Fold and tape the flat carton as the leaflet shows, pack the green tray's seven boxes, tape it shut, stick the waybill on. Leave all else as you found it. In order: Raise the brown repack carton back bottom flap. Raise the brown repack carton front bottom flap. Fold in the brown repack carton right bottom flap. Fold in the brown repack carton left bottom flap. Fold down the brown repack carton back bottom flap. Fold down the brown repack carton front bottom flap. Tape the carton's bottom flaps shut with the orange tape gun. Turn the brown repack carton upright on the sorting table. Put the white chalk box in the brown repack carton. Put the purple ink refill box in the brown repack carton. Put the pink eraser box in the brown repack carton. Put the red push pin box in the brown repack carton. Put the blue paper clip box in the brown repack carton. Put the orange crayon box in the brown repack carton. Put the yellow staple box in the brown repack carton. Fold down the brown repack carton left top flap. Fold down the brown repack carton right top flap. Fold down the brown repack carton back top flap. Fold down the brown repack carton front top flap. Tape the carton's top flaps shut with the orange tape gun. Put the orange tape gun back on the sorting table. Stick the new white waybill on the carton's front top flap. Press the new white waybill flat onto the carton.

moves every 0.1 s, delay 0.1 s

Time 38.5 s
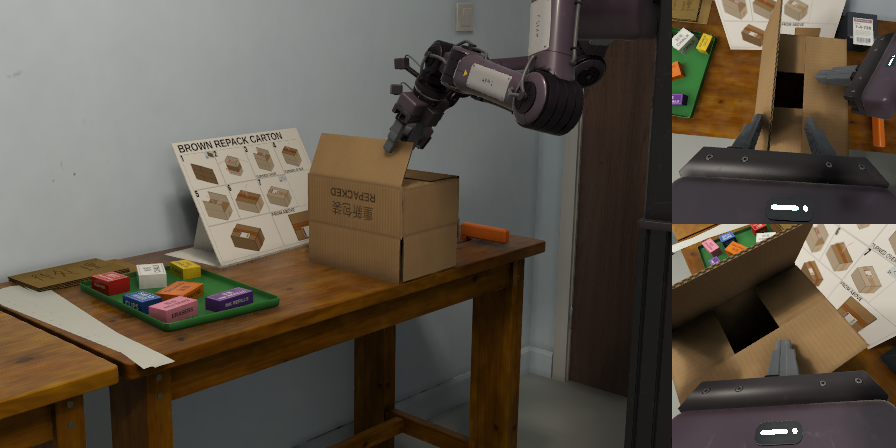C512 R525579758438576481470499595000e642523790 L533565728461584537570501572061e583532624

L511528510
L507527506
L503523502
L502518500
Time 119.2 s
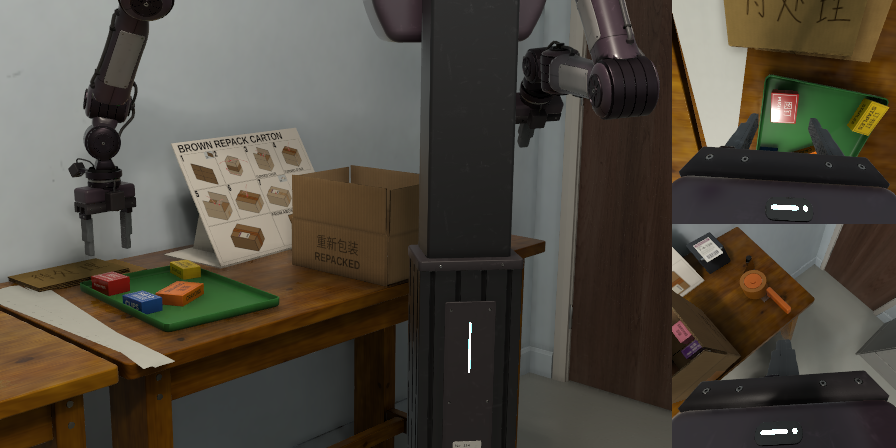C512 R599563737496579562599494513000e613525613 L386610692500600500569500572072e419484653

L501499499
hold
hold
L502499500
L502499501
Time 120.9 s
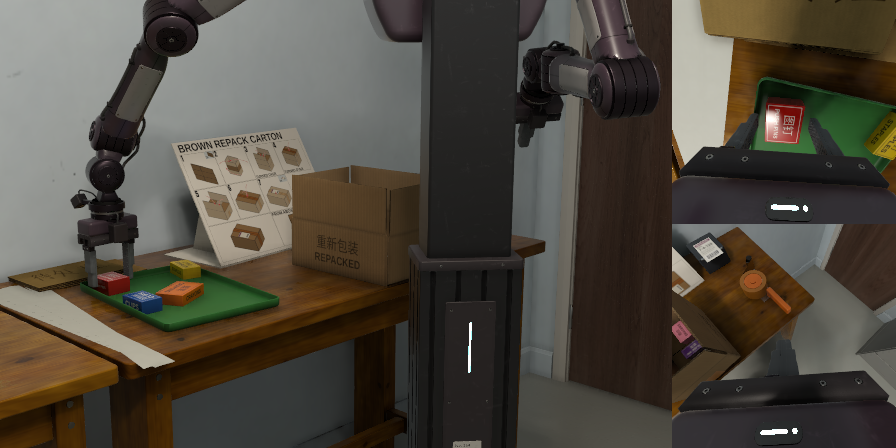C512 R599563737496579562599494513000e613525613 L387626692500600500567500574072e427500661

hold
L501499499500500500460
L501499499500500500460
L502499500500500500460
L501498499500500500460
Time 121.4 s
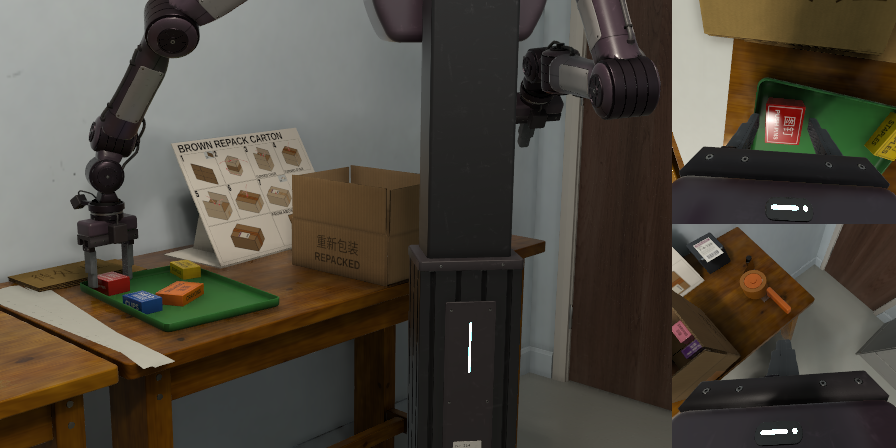C512 R599563737496579562599494513000e613525613 L387626692500600500568500574063e428500661

L501498499500500500460
L501499499500500500490
L501498499500500500490
L501494499500500500490
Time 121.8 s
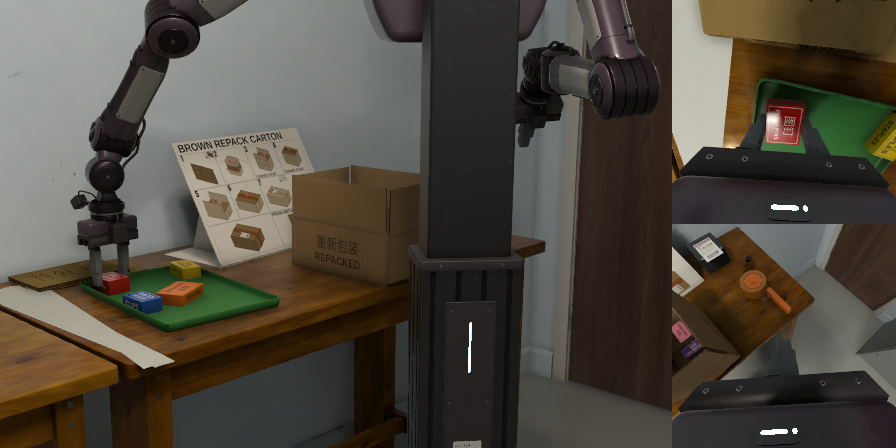C512 R599563737496579562599494513000e613525613 L387626692500600500568500574048e428500661

L502489499
L506480502501499501500
L511472506502499502500
L521467513504499504500
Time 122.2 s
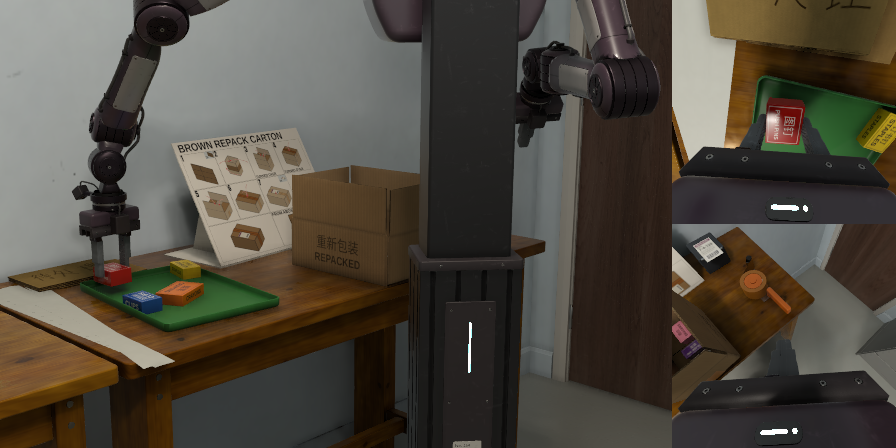C512 R599563737496579562599494513000e613525613 L388620693499600501567500574048e424495657

L533465520507499505500
L542463525510499505500
L547463528512499505500
L549464529513499503500
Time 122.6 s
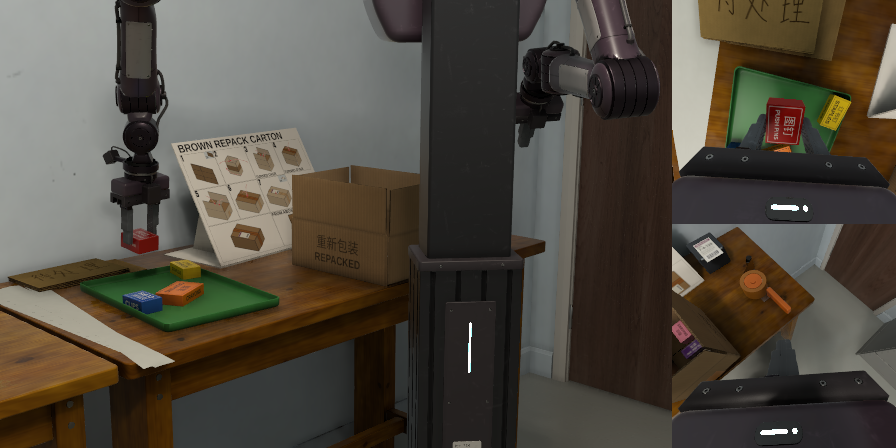C512 R599563737496579562599494513000e613525613 L403605702491599513566496575048e417478648

L550465529515500501500
L550465529516501500500
L551466528516502498500
L552467527516503496500
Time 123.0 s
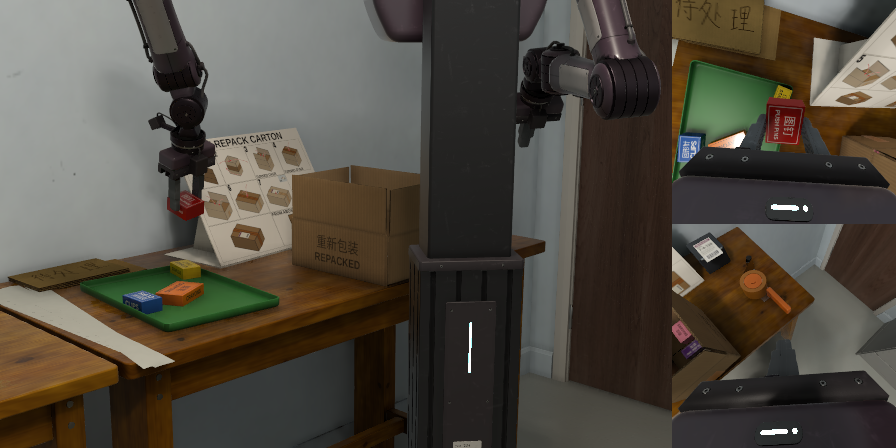C512 R599563737496579562599494513000e613525614 L425589715489593535566480573048e416468644

L554468527516503495500
L555469527515503494500
L556471527513503493500
L557474527511504492500
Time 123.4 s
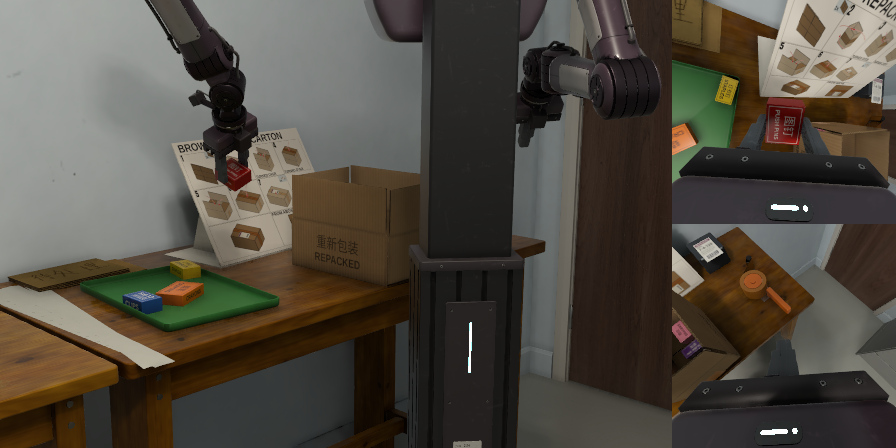C512 R599563737496579562599494513000e613525614 L449575727499583555566459563048e416465643

L558478527508504492500
L559484526503504492500
L560491525498504492500e507535526
L558503524492503494500
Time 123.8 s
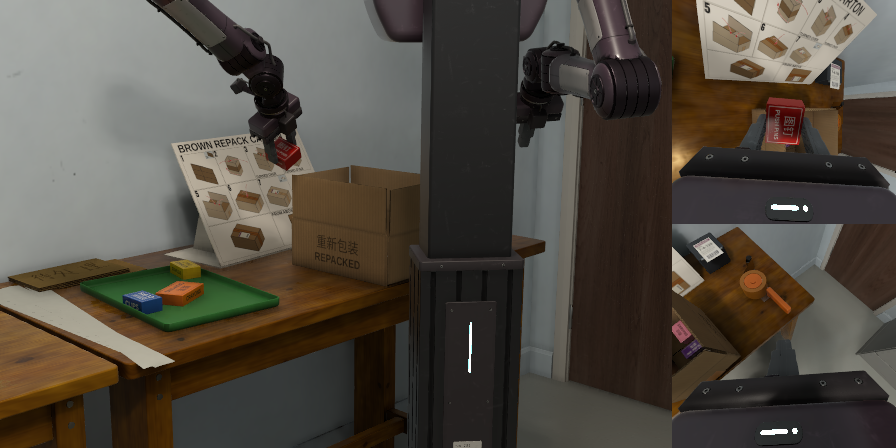C512 R599563737496579562599494513000e613525614 L474567739512578562563446556048e417475647

L554515523485503497500
L547529519478502501500
L538537516475501505500e549544569
L527541511475500507500e553531564
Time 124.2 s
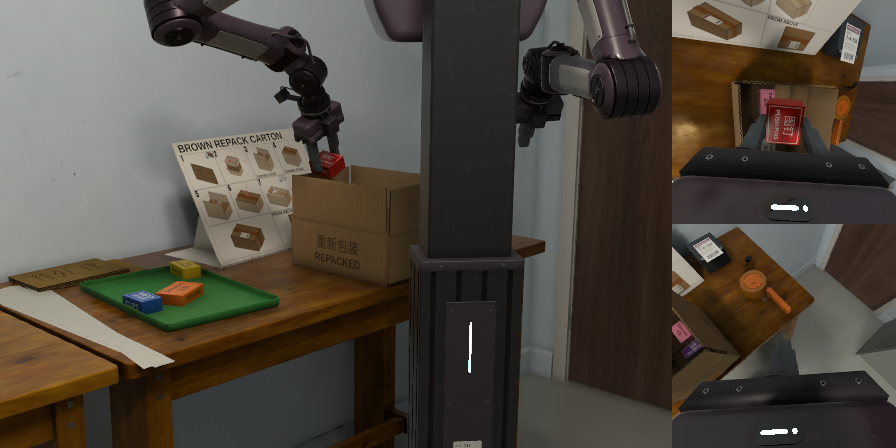C512 R599563737496579562599494513000e613525614 L496577749516591539564460565048e427496668

L518543506476500509500e556522555
L512544503479500509500e556515544
L506546502485500507500e551511533
L499547503490500505500
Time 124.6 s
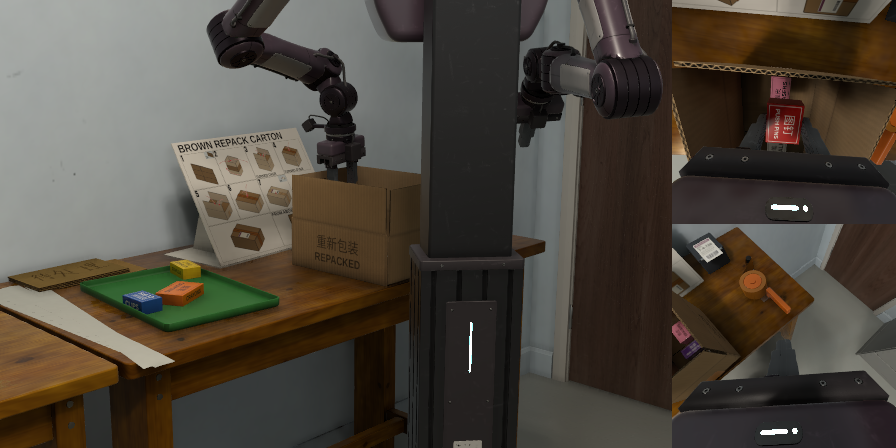C512 R599563737496579562599494513000e614525613 L504597753504600506567493574048e452507692

L494543504
L493535504500500501500
L494526502
L497517501
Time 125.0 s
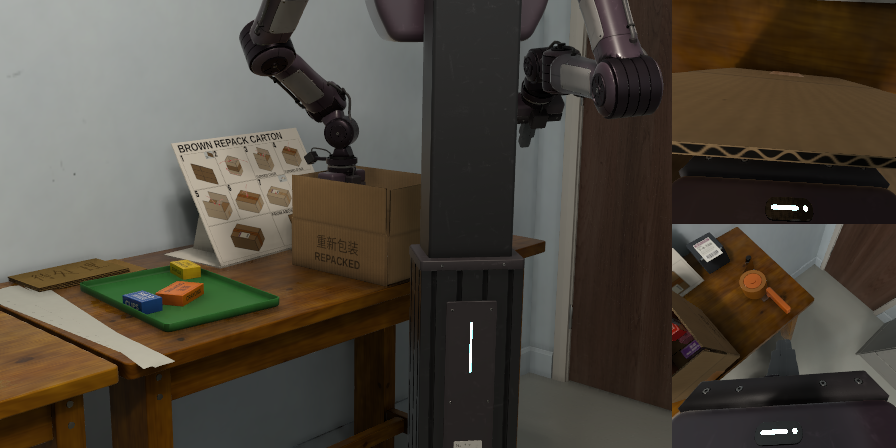C512 R599563737496579562599494513000e614525613 L502615755500600500568500574048e466510698

L499509500
L500505499
hold
hold
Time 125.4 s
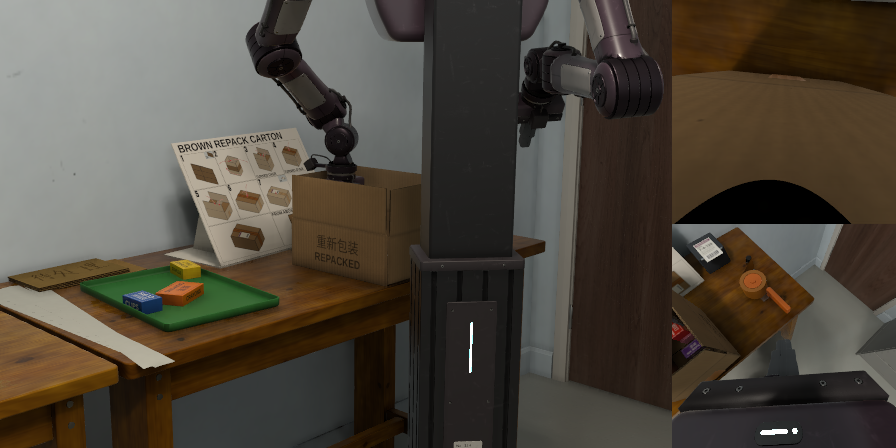C512 R599563737496578562599494513000e613525613 L502617755499600501567500574048e469511698

L499500500500500500500
hold
hold
hold
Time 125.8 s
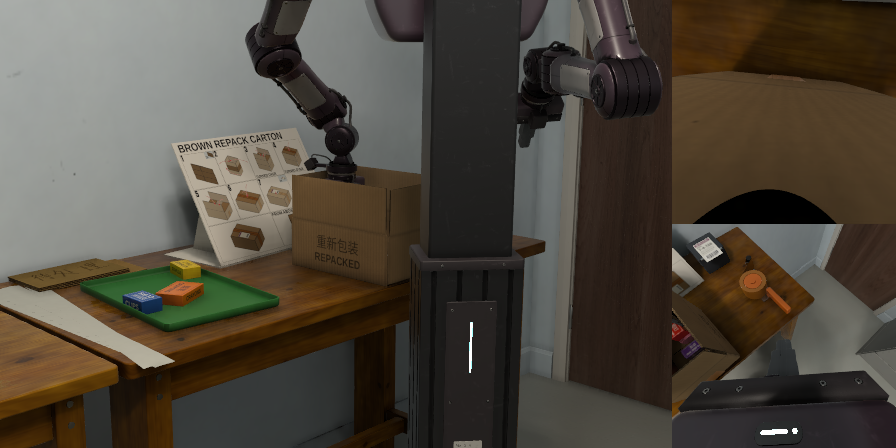C512 R599563737496579562599494513000e613525614 L502617755499600501567500574048e469512698

L500499499
hold
hold
hold
hold
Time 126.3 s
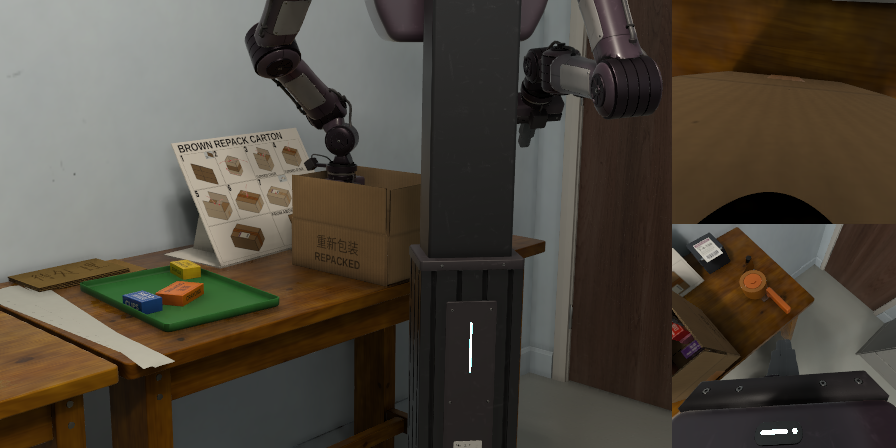C512 R599563737496579562599494513000e613525613 L502617755499600501567500574048e469512698

L500500498500500500539
L499503498499500499500
L499504497
L499505497
hold
L500500500
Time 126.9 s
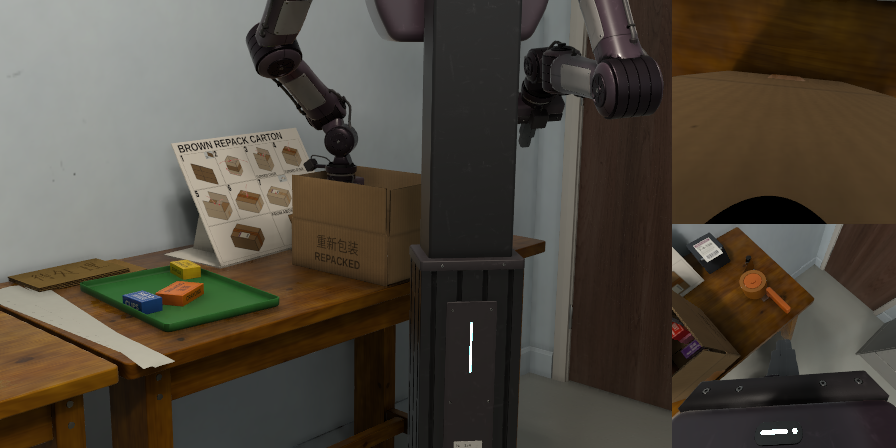C512 R599563737496579562599494513000e613525613 L502618755499600500567500574061e470512698

hold
hold
hold
hold
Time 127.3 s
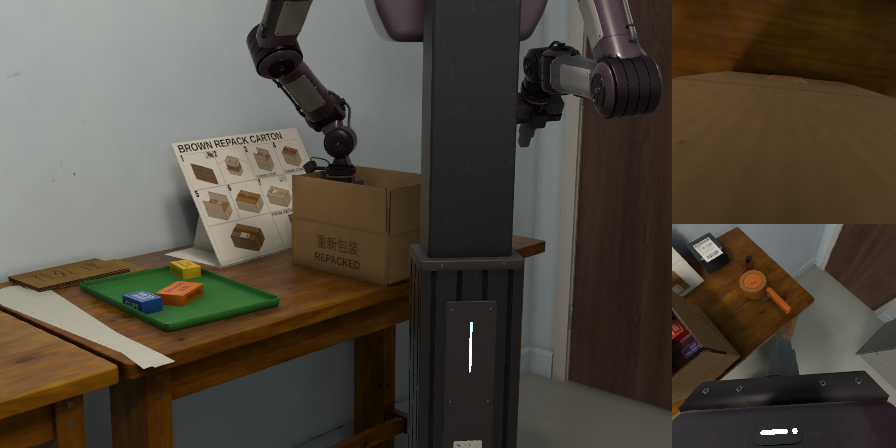C512 R599563737496579562599494513000e613525613 L502619755500600500567500574087e470512698

L500499499
hold
L500496499
L500491499
L501483498
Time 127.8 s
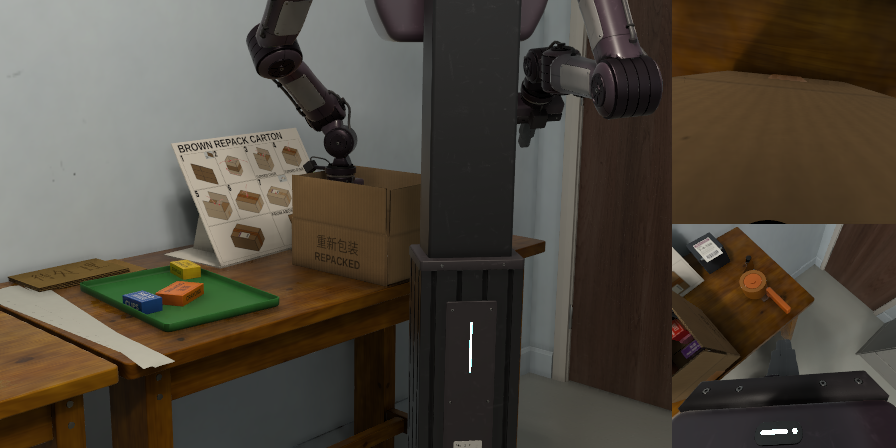C512 R599563737496579562599494513000e613525613 L502617755500600500567500574087e469511698

L503471496
L503459495502501500500
L501450496506504500500
L496444497511509499500
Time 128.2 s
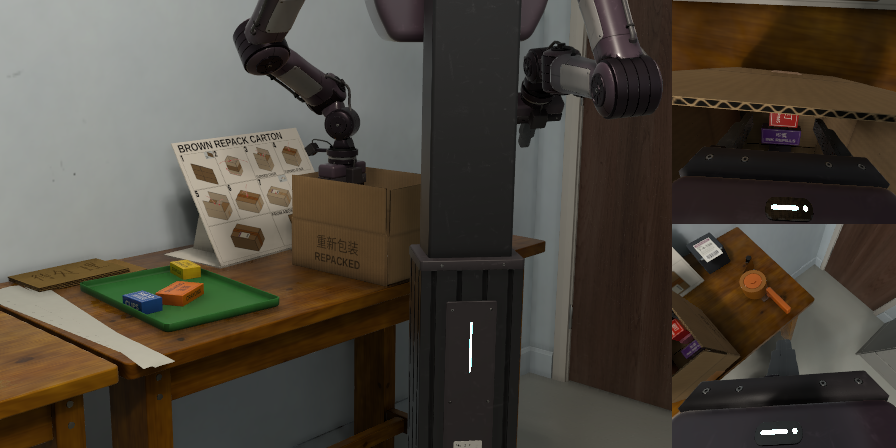C512 R599563737496579562599494513000e613525613 L503606754500600501568499574087e462510696

L488440499518514499500e453487472
L480440497522518500500
L473443491522520502500
L468450481519522505500
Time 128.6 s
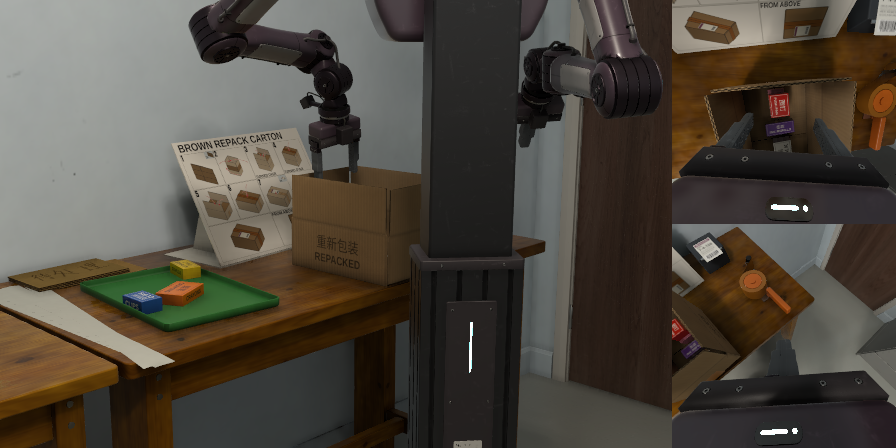C512 R599563737496579562599494513000e613525613 L498580754503596526581482556087e441503684

L465461470514522508500
L463474461509521510500
L461488454505521512500
L460501449501519513500
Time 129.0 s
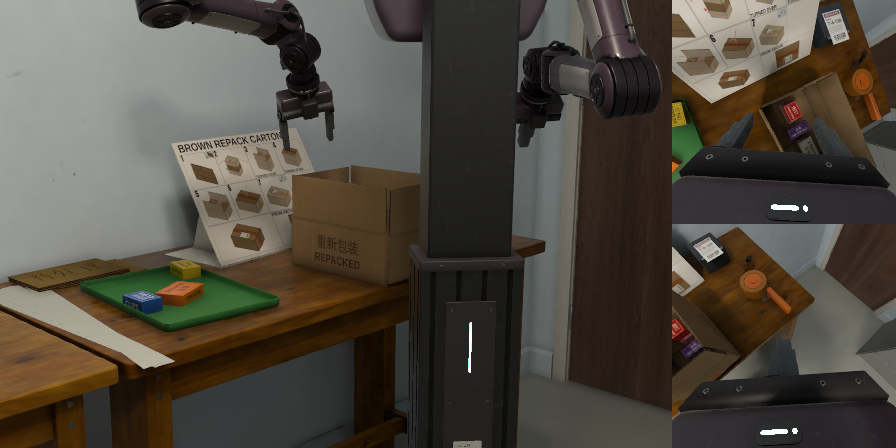C512 R599563737496579562599494513000e613525613 L482562742505589546596482523087e421486662

L461510448498517514500
L461517448496516514500
L461522449494515513500
L461525451493515512500
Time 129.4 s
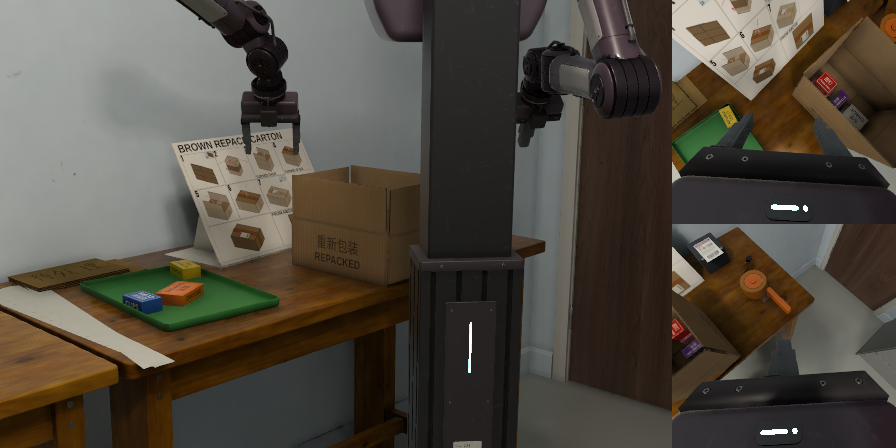C512 R599563737496579562599494513000e613525614 L464566719499590543600503496087e416465643

L461527452492514511500
L461529453492514510500
L461531454492514508500
L461532455491514506500
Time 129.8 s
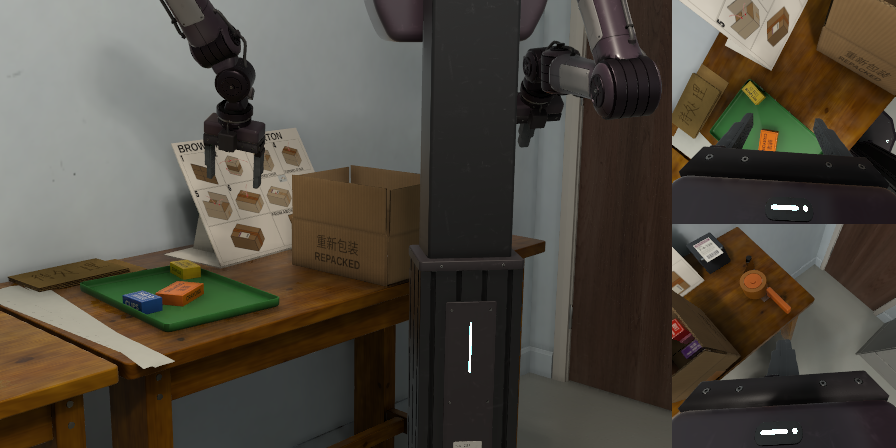C512 R599563737496579562599494513000e613525614 L446578698492594534594518472087e416455638

L460533457490514504500
L461534459489514502500
L462536460488514501500
L463536461488513499500
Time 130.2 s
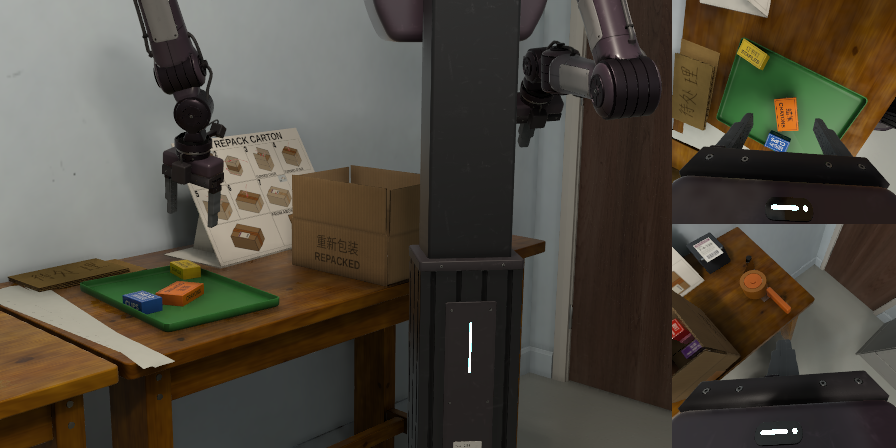C512 R599563737496579562599494513000e613525614 L428594680492597521585518450087e416456639

L465535464488513497500
L470530469489512496500
L479521478492508497500
L488511487495504499500
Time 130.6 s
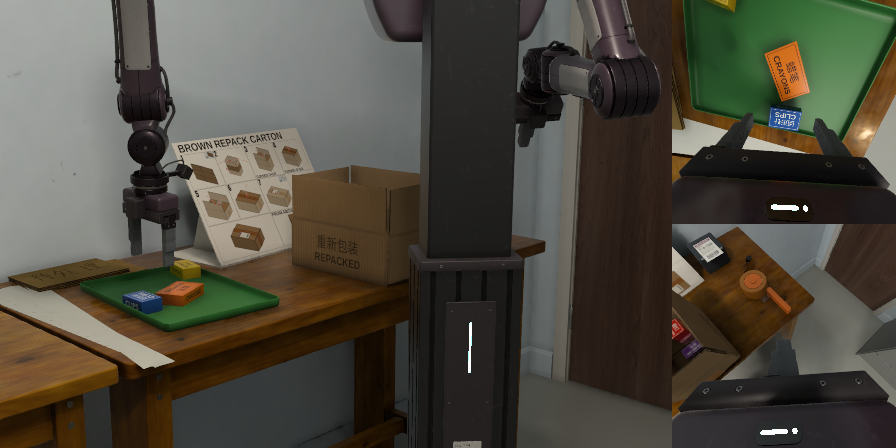C512 R599563737496579562599494513000e613525614 L412610664499600504573504432087e416467641

hold
L501500499
L501499500500500500500
hold
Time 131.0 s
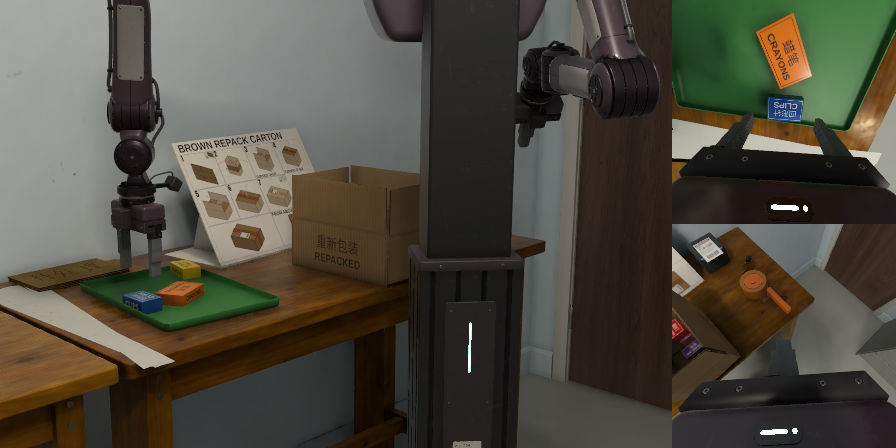C512 R599563737496579562599494513000e613525614 L409613661500600500570500429087e416470642

hold
L501505499500501500500
L502512498
L502520497500501501500
